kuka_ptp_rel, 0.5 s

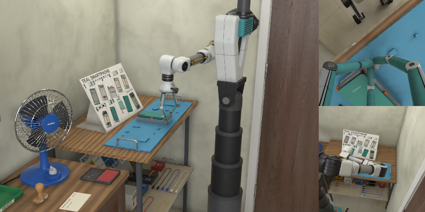R joints 46 49 -83 131 50 -87 51, 383 -136 60, 3 2 -100, 87 49 3, 2, tips 0 -4 199, 10 3 200, -9 3 200. Torso joints 500. Base. Camera -507 1681 809, 43 -84 -32, -89 -46 1

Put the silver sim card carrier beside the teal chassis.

PTP_REL {A1 -5.28, A2 4.98, A3 1.84, A4 1.45, A5 -4.15, A6 2.47, A7 12.44}
GRIP(0.0)
